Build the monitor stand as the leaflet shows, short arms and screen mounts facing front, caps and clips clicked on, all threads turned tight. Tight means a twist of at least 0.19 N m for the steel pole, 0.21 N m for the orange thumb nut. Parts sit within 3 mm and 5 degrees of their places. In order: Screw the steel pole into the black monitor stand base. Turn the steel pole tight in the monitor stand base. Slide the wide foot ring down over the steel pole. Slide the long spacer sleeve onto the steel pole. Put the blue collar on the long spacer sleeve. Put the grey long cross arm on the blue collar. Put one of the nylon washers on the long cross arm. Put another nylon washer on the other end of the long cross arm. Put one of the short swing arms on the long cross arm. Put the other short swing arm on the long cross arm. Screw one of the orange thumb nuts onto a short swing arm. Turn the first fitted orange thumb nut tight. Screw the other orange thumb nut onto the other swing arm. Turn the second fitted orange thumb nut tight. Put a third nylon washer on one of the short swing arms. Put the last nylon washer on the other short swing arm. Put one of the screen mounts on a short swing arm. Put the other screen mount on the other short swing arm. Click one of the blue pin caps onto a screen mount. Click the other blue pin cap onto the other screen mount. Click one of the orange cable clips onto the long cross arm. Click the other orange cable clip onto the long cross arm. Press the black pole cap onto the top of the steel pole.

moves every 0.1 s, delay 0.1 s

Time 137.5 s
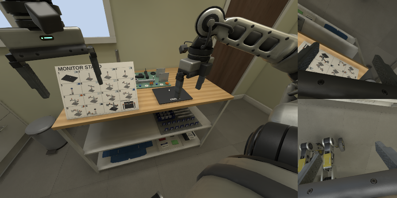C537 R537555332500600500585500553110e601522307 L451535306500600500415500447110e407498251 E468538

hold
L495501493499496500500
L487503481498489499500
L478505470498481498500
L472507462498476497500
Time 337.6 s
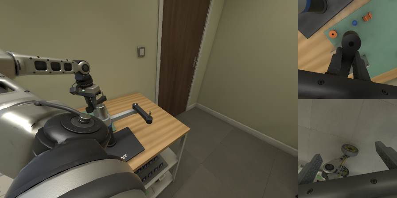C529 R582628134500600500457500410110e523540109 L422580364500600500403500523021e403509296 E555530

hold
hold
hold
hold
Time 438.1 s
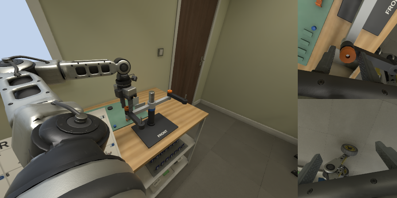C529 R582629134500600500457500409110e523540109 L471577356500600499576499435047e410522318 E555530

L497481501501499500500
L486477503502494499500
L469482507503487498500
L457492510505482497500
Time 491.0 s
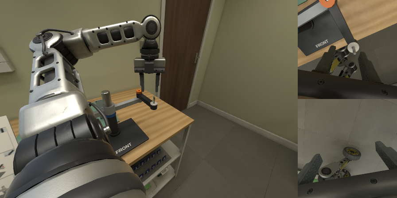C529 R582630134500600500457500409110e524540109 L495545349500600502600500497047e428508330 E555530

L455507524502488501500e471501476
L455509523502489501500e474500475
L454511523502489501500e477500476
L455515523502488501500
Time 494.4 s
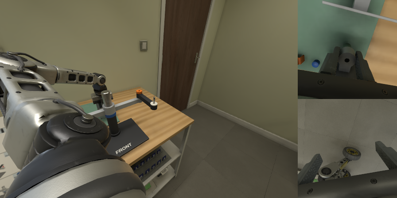C529 R582630134500600500457500409110e524540109 L428598383494599509585500553031e409517315 E555530

L500500500500500500490
L500500500500500500490
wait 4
L500485500
L501469499
L505457497
L511451494499500499500
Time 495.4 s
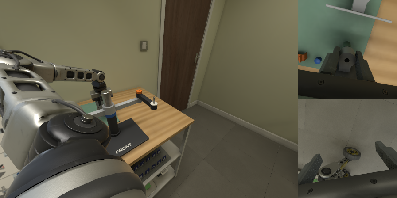C529 R582630134500600500457500409110e524540109 L428589383494599509585500553031e408515312 E555530

L518450491
L524453488499499499500
L527455486
L527455486499499499500e505487498
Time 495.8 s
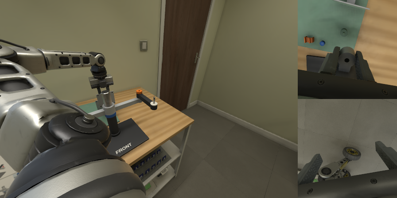C529 R582630134500600500457500409110e524540109 L437568379495600508584500554031e408510309 E555530

L527455486498499499500e507487501
L528455485e508488503
L528455486499500499500e509488504
L529457485499499499500e512486505
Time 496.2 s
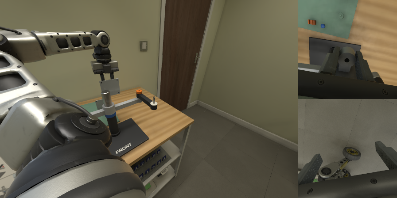C529 R582630134500600500457500409110e524540109 L449548372495600506584500554031e412504310 E555530

L534465482498499498500e514484505
L540474479498499498500e517475500
L545487477498499498500e518476500
L549498475498499498500e517483504
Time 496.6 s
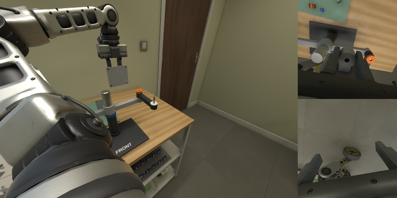C529 R582630134500600500457500409110e524540109 L462534365497600504583500556031e417497311 E555530

L549503475498499498500e517489509
L549503475498499498500e518492512
L550503475498499498500e522490511
L550505475498498498500
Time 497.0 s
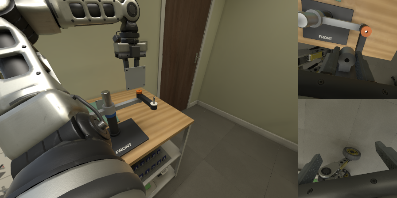C529 R582630134500600500457500409110e524540109 L487534352499600501582500557031e428489315 E555530

L547511476498498498500e524492513
L543517478498499497500e521501519
L533519484e517503516
L522518490499499498500
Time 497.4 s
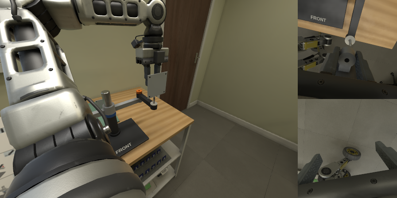C529 R582630134500600500457500409110e524540109 L504539343500600499581501558031e436487320 E555530

L511511495
hold
L500500500
hold
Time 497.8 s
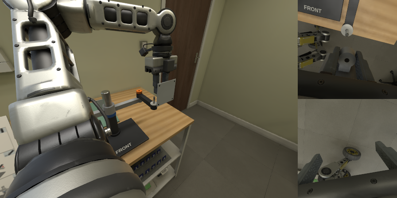C529 R582630134500600500457500409110e524540109 L510544340502600498581500559031e440487322 E555530

L499500501
L492502507
L485504513
L485506512501500501500
L490508508
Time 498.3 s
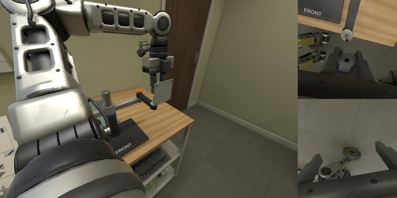C529 R582630134500600500457500409110e524540109 L506545344502600498581500559031e436490323 E555530

L495509504
L498509502
L500506500
hold
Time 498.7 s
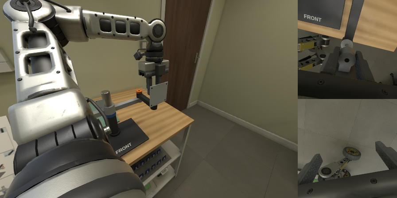C529 R582630134500600500457500409110e524540109 L504549345501600499581500559031e435492324 E555530

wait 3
L500499500
L500500500
L500503500
L499505500
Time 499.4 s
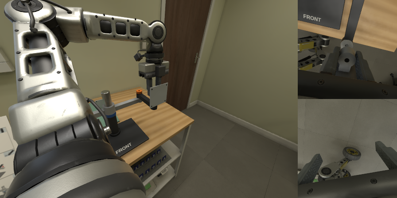C529 R582630134500600500457500409110e524540109 L504550345501600499581500559031e435492324 E555530

L499505500
L500504500
L500505500
L500507500
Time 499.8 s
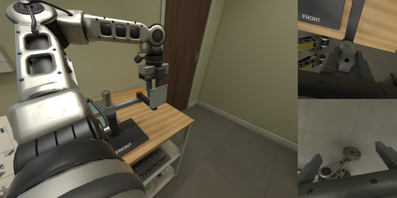C529 R582630134500600500457500409110e524540109 L504552345501600499581499559031e434493325 E555530

L500499500
hold
L500500500
hold
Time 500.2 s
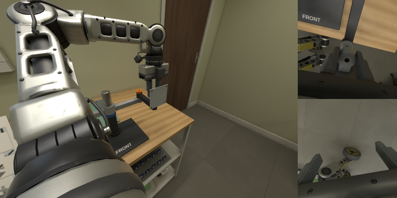C529 R582630134500600500458500409110e524540109 L504551345501600499581500559031e434493325 E555530

hold
hold
L503488498
L507477495
L514481489
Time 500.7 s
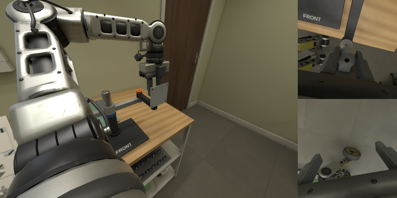C529 R582630134500600500457500409110e524540109 L505546344501600499581500559031e436491324 E555530

L518491487
L512497492
L504499497499500499500
hold
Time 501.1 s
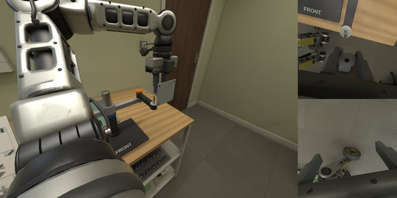C529 R582630134500600500457500409110e524540109 L510544341501600499581500559031e440488323 E555530

hold
L492501506
L484503512e487508500
L484506511
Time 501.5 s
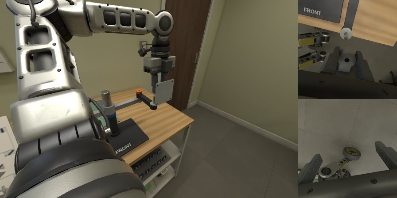C529 R582630134500600500457500409110e524540109 L507545343502600498581500559031e437490323 E555530

L490508506
L495510503
L498509501
L499506500
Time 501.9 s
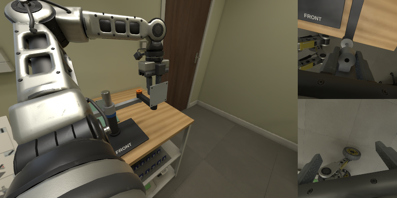C529 R582630134500600500457500409110e524540109 L504549345501600498581500559031e434493324 E555530

L500501500
hold
hold
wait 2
L500500500501499500500
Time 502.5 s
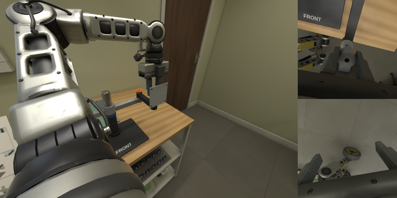C529 R582630134500600500457500409110e524540109 L504549345501600498581500559031e434493325 E555530

L500502500
L500504500500500500500
L500505500
L500505500
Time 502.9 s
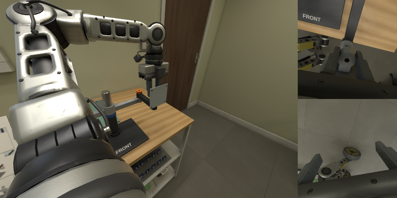C529 R582630134500600500457500409110e524540109 L504551345501600499580500560031e434493325 E555530

L500505500
L499506500
L500506500
L500505500
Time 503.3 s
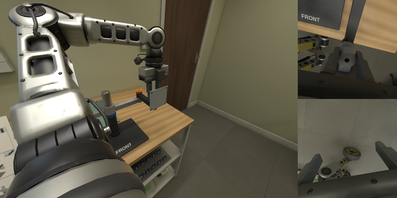C529 R582630134500600500457500409110e524540109 L504554345501600499580500560031e434494325 E555530

L500504500
L500505500
L500505500
L500505500
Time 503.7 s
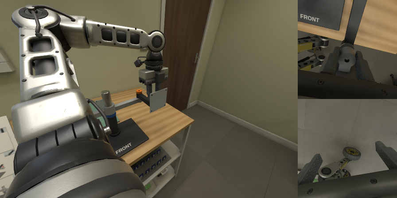C529 R582630134500600500457500409110e524540109 L504556345501600499580500560031e434495326 E555530

L499505500
L499505500
L500504500
L500505500
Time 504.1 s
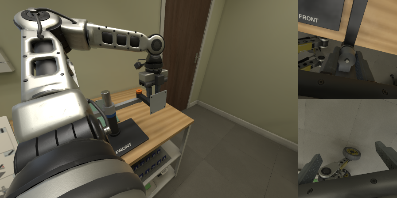C529 R582630134500600500457500409110e524540109 L504558345501600499580500560031e434496327 E555530

L500505500
L500505500
L499505500
L500499500
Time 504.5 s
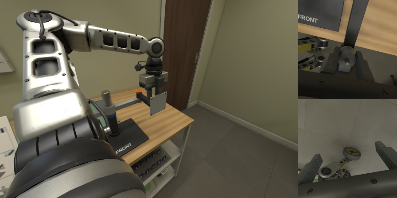C529 R582630134500600500457500409110e524540109 L504560345501600499580500560031e434497327 E555530

L499499500
hold
hold
hold
hold
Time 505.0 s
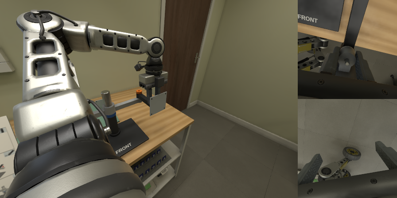C529 R582630134500600500457500409110e524540109 L504559345501600499580500560031e434497327 E555530

L499500500500500500517
hold
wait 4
L500499500
L500489500
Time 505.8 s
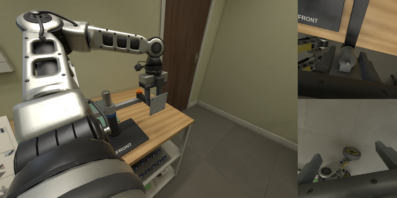C529 R582630134500600500457500409110e524540109 L504560345501600499580500560048e434497327 E555530

L498476501
L487472508500501501500
L473476518501501501500
L462488525501501501500e478512492
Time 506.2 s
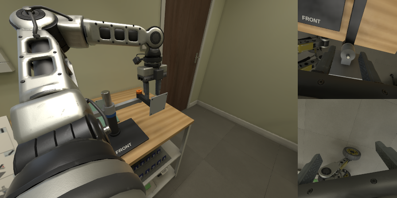C529 R582630134500600500457500409110e524540109 L500550348501600499581500559048e430497325 E555530

L457498528501501501500e477514491
L456502529502501502500e479514491
L455504530502501502500e483511491
L455506530502501502500e485508490
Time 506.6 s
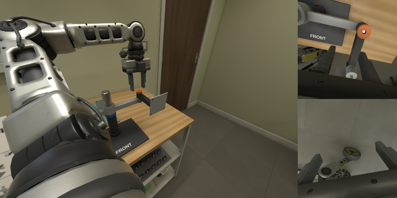C529 R582630134500600500457500409110e524540109 L481548360500600501582500558048e420503321 E555530

L455508530502501502500e488506491
L456513529502502502500e490506492
L458518528e492506494
L459521527502501501500
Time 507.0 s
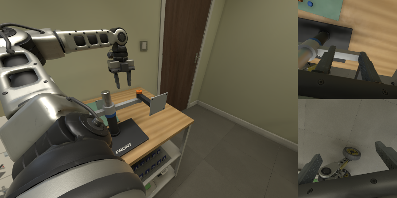C529 R582630134500600500458500409110e524540109 L462553373498600503583500556048e415506317 E555530

L459522528502501502500
L459523527502501502500
L460523527
L460522527502501501500
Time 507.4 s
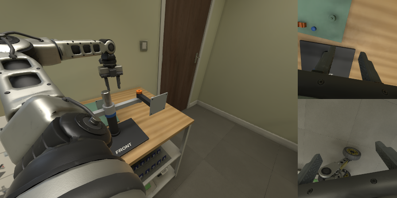C529 R582630134500600500457500409110e524540109 L444563385497600505584500555048e414510318 E555530

L460522527502502501500
L459522527502502502500
L460523527
L462524526502501501500
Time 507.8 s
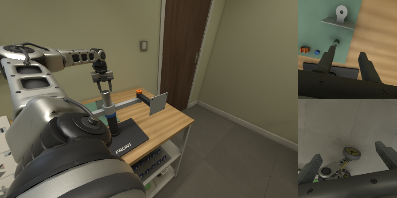C529 R582630134500600500457500409110e524540109 L428571396496600507585500553048e415515321 E555530

L465526524
L476526517
L489525509501500501500
L496516503
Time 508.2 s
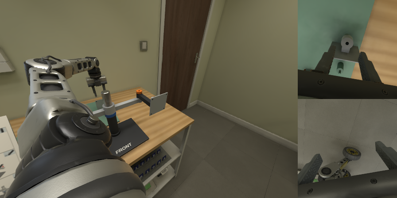C529 R582630134500600500457500409110e524540109 L414584406495600508585500552048e419525329 E555530

L499506501
hold
hold
hold
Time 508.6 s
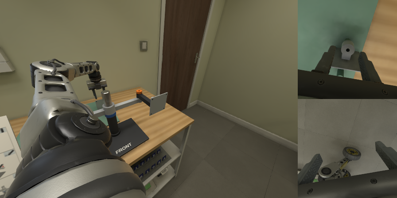C529 R582630134500600500457500409110e524540109 L413587406495599509585500552048e419525329 E555530

hold
L500510501
L500519502
L501521502
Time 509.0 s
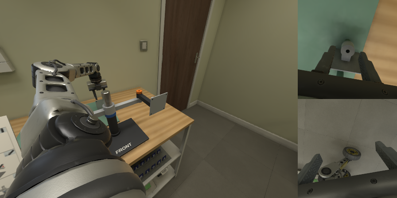C529 R582630134500600500457500409110e524540109 L413591407495599509585500552048e420526330 E555530

L500518501500499501500
L500514500
L500512500
L500507500
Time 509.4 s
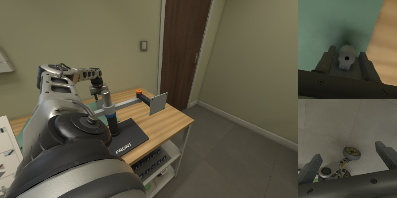C529 R582630134500600500457500409110e524540109 L413597407494599509585501553048e421528331 E555530

hold
hold
L500500500500500500460
L500500500500500500460
L500500500500500500461
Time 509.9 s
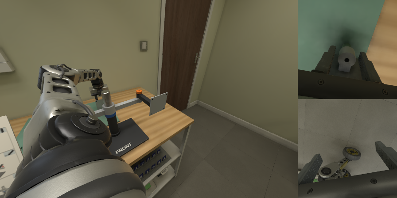C529 R582630134500600500457500409110e524540109 L413598407494599509585500553031e421528331 E555530

hold
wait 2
L500485500
L501468499
L508457493500500499500
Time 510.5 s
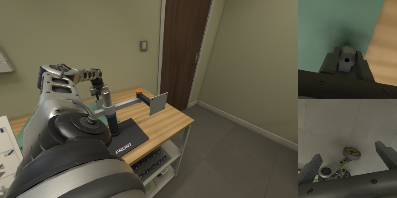C529 R582630134500600500457500409110e524540109 L413596407494599509585501553031e421528331 E555530

L517455487e491475486
L526458480499499499500e490473482
L534463474
L537467471498499499500
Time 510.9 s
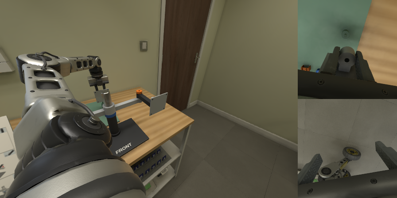C529 R582630134500600500457500409110e524540109 L420577401494599509584500553031e417518325 E555530

L537468471
L537469471498499498500
L537468471
L537468471498500498500
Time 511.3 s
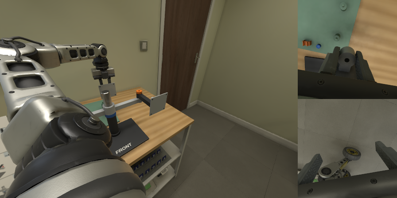C529 R582630134500600500457500409110e524540109 L438561387496600507584500555031e413509316 E555530

L537468471498499498500
L537468471498499498500e505486496
L537469471
L539472470498499499500
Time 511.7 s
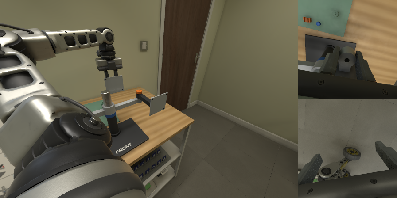C529 R582630134500600500457500409110e524540109 L452548376497600505583500555031e414505314 E555530

L541476469497499498500
L543482468e511487502
L544486466498499498500e513484501
L545487466498499498500e515483502
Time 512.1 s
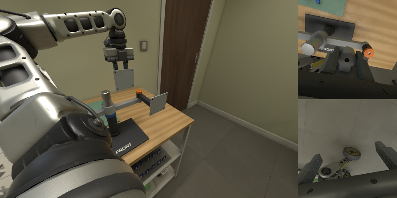C529 R582630134500600500457500409110e524540109 L472537360498600503583501556031e420497314 E555530

L545488466498499497500e517482502
L545489466497499497500e520480501
L545490466497499498500e523478500
L543498467498499498500e523486505
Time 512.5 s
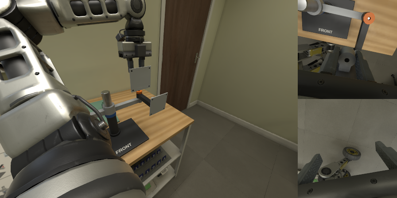C529 R582630134500600500457500409110e524540109 L491532345499600500582500557031e429488314 E555530

L540508470498499498500e520494510
L528518479498499498500e513502513
L516522488e505510516
L507514496e500511513
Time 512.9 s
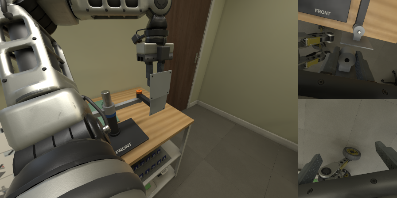C529 R582630134500600500458500409110e524540109 L505537333500600499581501558031e435487320 E555530

L503504499e499505505
Le499501501
hold
hold
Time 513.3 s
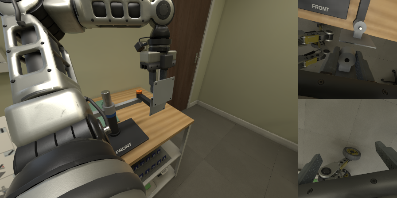C529 R582630134500600500457500409110e524540109 L507539333501600498581500558031e435489321 E555530

hold
B496500499
B485500498
B470500496
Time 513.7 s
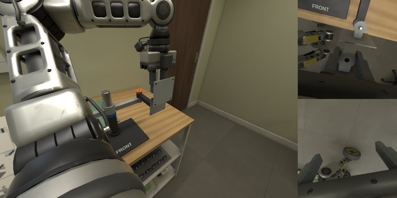C529 R582630134500600499458499409110e523540109 L507540333501600498581501558031e435489321 E555530

L498499499500500499500 B456500494
B448500493
B445501493
L500499500 B447501493
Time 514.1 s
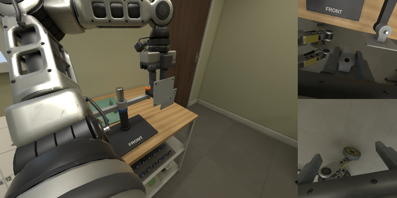C529 R582630134500600500457500409110e524540109 L507540333502600498581500558031e435489321 E555530

B454500494
B466500495
B481500497
B492500500
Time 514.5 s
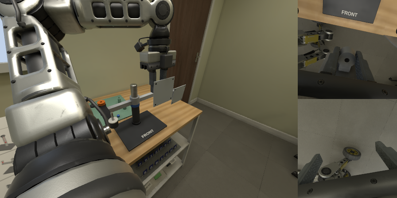C529 R582630134500600500457500410110e524540110 L507539333502600498581499558031e435489321 E555530

B487500503
B472500505
B457500507
B449499509
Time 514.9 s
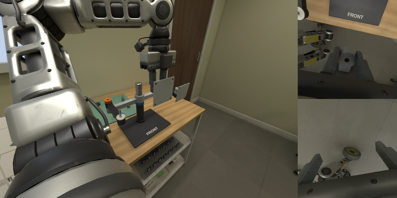C529 R582630134500600500458500409110e524540109 L507539333502600497581500558031e435489321 E555530

B447499509
B453500508
B464500506
B480500504
